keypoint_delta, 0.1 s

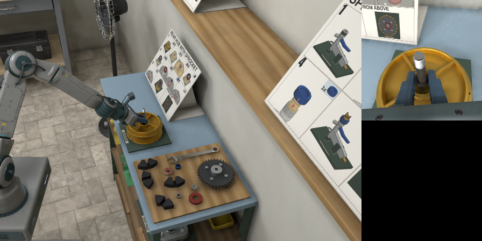R -120 1144 1303, 64 64 43, 56 -1 -83, 19. Base. Camera 2067, 3 66 75, 100 -4 0

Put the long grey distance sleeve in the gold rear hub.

R501500499490501514508500490 B500500500
